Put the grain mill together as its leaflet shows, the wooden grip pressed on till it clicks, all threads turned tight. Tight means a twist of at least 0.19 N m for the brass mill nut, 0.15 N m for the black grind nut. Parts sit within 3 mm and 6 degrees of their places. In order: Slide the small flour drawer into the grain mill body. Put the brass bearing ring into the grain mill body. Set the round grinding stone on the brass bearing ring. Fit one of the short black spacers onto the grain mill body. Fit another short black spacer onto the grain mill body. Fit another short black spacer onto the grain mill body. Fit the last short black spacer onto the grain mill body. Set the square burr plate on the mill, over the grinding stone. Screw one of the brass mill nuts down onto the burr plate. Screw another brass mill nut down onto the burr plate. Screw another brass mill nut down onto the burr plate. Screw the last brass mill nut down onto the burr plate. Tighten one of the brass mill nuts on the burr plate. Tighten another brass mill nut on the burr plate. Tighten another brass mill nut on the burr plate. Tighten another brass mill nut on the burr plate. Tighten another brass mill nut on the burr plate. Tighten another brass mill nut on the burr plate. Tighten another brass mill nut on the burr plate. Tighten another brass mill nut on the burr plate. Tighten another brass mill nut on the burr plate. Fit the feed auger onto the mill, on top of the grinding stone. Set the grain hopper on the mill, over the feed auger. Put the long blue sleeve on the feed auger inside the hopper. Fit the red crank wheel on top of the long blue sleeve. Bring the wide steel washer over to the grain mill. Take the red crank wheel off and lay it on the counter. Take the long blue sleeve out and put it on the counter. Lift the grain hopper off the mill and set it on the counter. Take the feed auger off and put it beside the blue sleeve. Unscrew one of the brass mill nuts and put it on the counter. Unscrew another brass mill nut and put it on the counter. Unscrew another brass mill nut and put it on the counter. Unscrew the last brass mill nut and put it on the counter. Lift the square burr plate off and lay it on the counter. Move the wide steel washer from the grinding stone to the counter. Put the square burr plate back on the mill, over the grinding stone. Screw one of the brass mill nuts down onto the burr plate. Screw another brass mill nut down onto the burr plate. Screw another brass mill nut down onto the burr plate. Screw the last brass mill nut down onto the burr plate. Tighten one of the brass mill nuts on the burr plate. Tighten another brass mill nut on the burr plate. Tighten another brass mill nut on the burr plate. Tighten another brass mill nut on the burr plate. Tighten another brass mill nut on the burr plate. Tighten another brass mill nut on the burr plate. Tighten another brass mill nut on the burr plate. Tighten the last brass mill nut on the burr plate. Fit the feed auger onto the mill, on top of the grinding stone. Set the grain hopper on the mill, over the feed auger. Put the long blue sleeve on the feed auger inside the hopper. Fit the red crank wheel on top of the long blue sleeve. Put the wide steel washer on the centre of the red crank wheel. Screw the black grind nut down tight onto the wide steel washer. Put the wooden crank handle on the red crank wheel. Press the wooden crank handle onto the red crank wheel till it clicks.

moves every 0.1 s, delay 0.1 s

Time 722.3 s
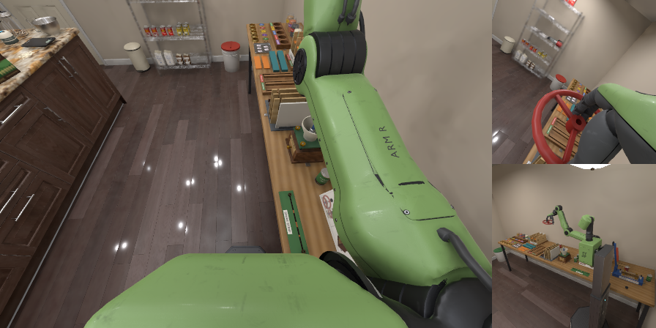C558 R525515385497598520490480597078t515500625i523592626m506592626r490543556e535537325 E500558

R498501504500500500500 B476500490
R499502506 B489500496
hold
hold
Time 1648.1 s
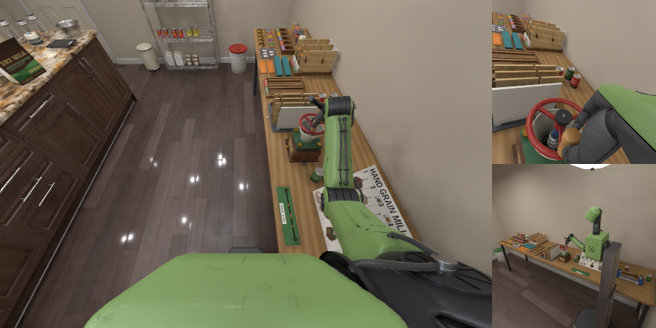C558 R580630383484597520569497572010t514530624i515566625m507545563r490543556e570615288 E500558

R516502497500505500500t507545475i510455473
R512503498500504500500
R506505499t507543476i509453472
R502506500
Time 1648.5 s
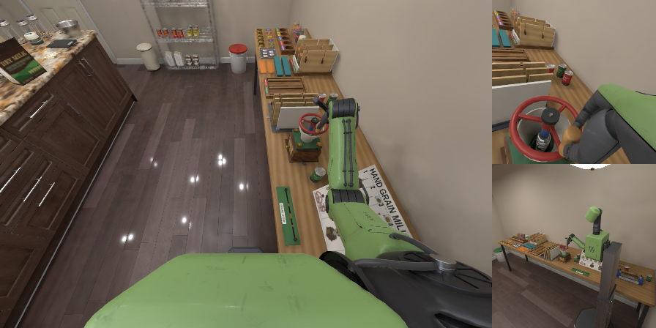C558 R585632383485597521573497568008t514533623i515568625m507545563r490543556e573614287 E500558

R501506500
R501507500
R500508500
R500507501
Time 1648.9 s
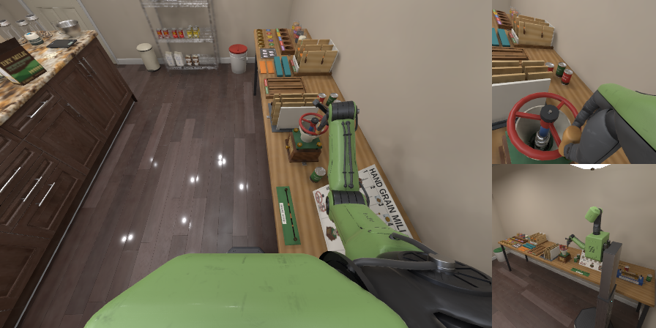C558 R586634383485597521573496568008t514533623i516568625m507545563r490543556e573615287 E500558

R500507502
hold
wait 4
Rt508541477i509452472
hold
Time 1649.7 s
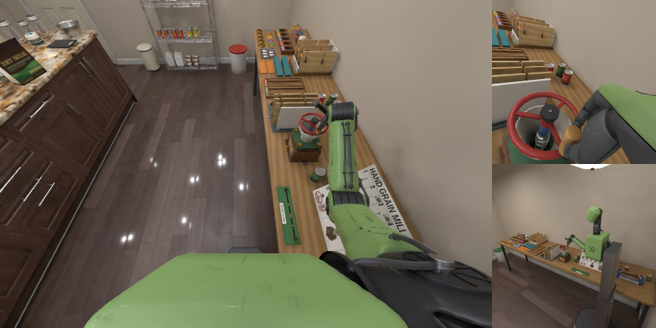C558 R586634383485597521573496568008t514533623i516568624m507545563r490543556e573615286 E500558

hold
R500503501t504523491i504473490
R500499501t499500500i501500500
R500498501498500500500t499499500i500502500
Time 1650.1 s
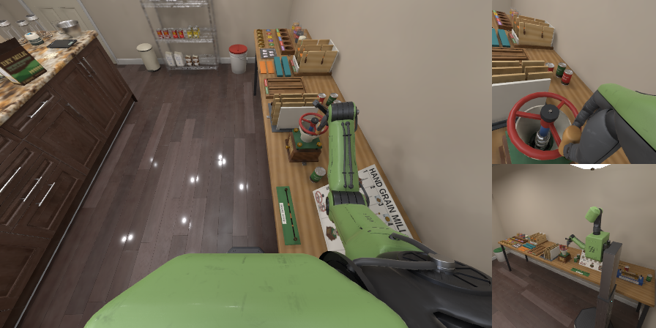C558 R586634383485597521573496568008t514533623i515568624m507545563r490543556e573615286 E500558

R500496501t499499499i500503500
R500490502t500498499i500503500
R501485503500501500500t500498500
R501483502t500498500i500502500
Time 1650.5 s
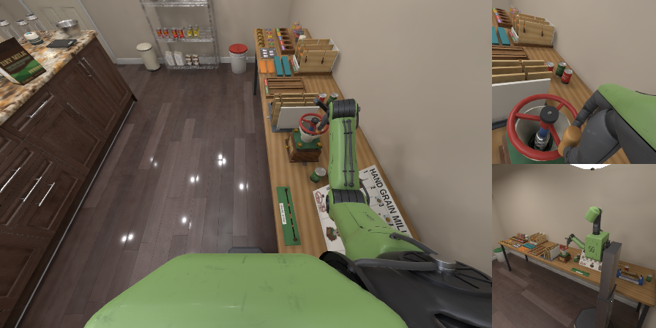C558 R586632383485597520573498568013t513530623i515571625m507545563r490543556e573614287 E500558

R501485501t501494500i500501500m500499503r500499503
R500490500t501494501i500499501m500499507r500497506
Rt501495501i499498501m499499508r500497507
Ri500498500m499500506r500498506
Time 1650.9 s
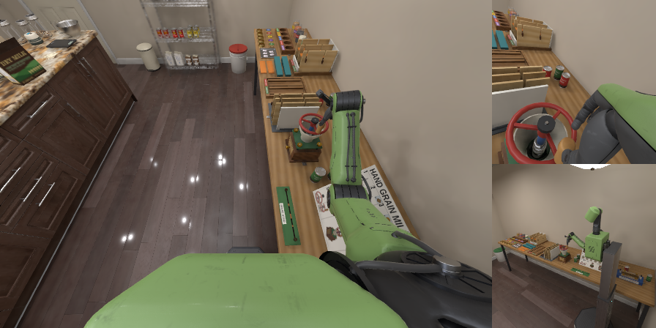C558 R587626383485597520574497567018t514525623i515573625m507543566r490542559e574612289 E500558

Ri500499500m500500505r500500504
Rt501500500m500500502
Rm500500502r500500502
hold
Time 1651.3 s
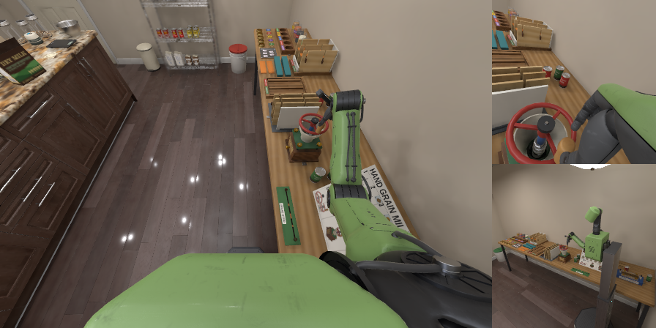C558 R586626383485597520574497567020t515522624i515571625m506543573r490540565e574612290 E500558

R500501500
hold
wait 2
Rt500504500i500495500
hold
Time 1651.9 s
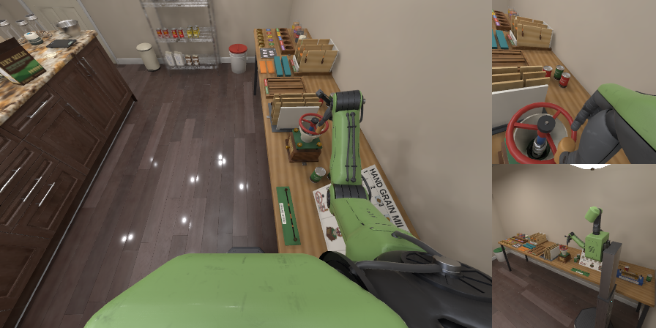C558 R586626383485597520574497567020t515522624i515571626m506543574r490540566e574612289 E500558

Rt500504500i500494500
Rt500504500i500494500
Ri500494500
Rt500503500i500494500
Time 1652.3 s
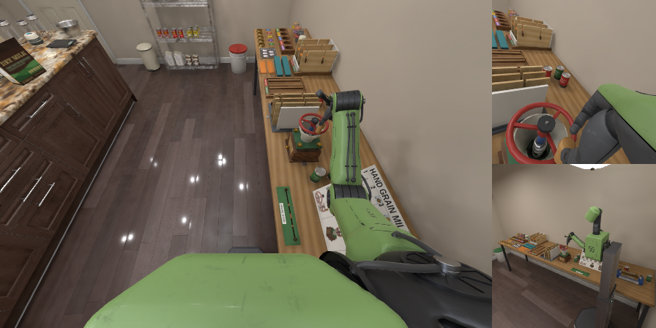C558 R586626383485597520574497567011t515528624i515564626m506543574r490540566e574612289 E500558

Rt500504500i501494500
Ri501494500
Rt500504500i501494500
Rt499504500i500494500
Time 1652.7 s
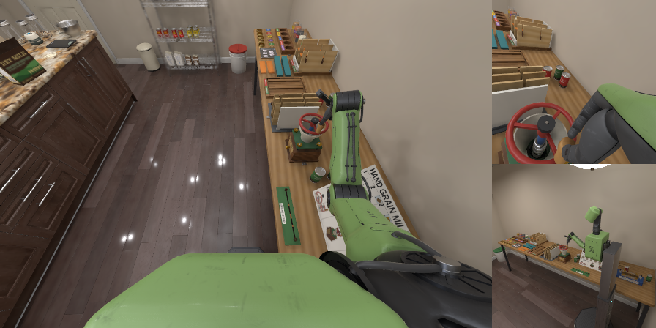C558 R586626383485597520574497567003t515532624i516557626m506543574r490540566e574612289 E500558

Rt499504500i500495499
Rt500504500i500496499
Rt500504500
Rt500504500
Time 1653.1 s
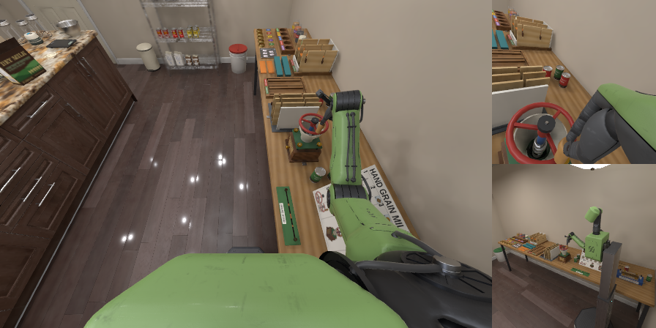C558 R586626383485597520574497567000t515536624i517551625m506543574r490540566e574612289 E500558

Rt500505500
Rt500505500
Rt501505498i501495498
Rt501510496i502489496m500500497r500500497
Rt501504498i501494498
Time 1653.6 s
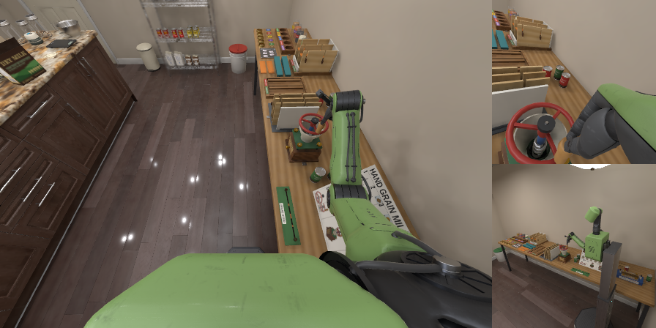C558 R586626383485597520574497567000t515540625i517552626m506543574r490540566e574612289 E500558

R500503499m500500497r500500497
R500507499m500500497r500500497
R500511499501500500500
R499512499t501512496i502489496r500501498
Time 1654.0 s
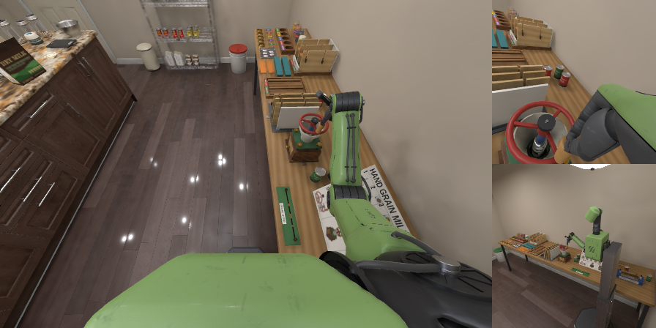C558 R587628383485597520574497567000t515539624i517550625m506543570r490540562e574613288 E500558

R499512499t504529487i505473486m500501499
R500511501t507543474i509459471m500501498r500501498
Rt508546469i510457466m500500497r500501498
Rm500500497r500501497
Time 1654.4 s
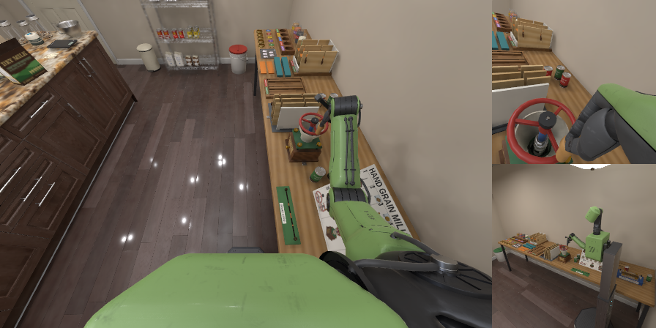C558 R586629383485597521574496567000t511542623i518547624m506544567r490541560e574614289 E500558

R503509502m500500497
Rt512526482i504484486m500500498r500501498
Rt511521486i502491493m500499500
R499491500t509513492i500498498
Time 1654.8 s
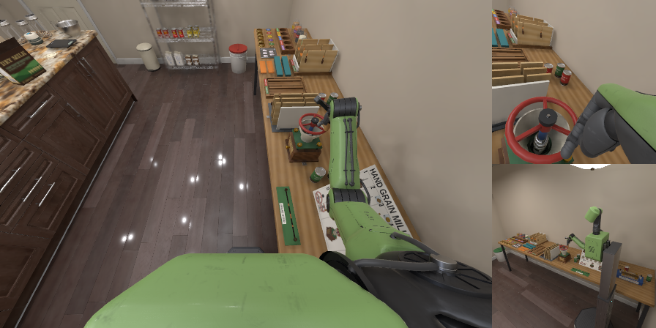C558 R586631383485597520574497567000t510561613i522523610m506547564r490542557e573614287 E500558

R500482500500501500500t506489505i497519509m500498503r500498504
R502484501t502466510i494541513m500497506r500497507
R502493501t501462510i494545514r500499506
Rt501466508m500499505r500499506
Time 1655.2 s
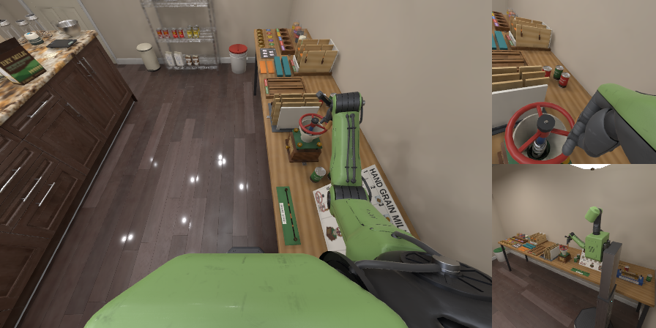C558 R587626383485597521574497567000t510554616i520534616m506546568r490541560e574612289 E500558

Rt505479504i497523504m500500502
Rt504492501m500500502r500500502
Rt503497500i499505500m500499501
R501502500
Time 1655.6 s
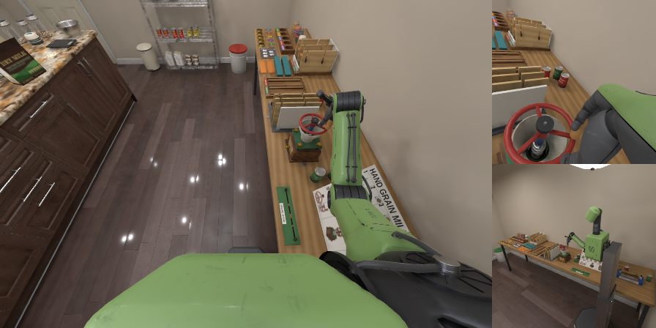C558 R587626383485597521575497567024t514520625i515572626m506545572r490540566e574612289 E500558

R505506501500501500500m500499501
R507511500
R505514500500501500500
R502514499
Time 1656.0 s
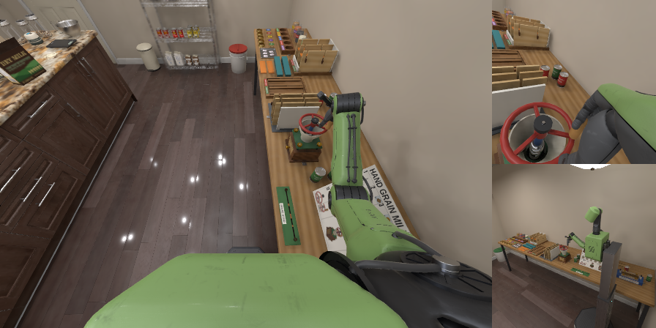C558 R589628383486597521575497566025t515519624i515574625m506544574r490540566e575612288 E500558

R500508500
hold
hold
Rt500502500i500499500
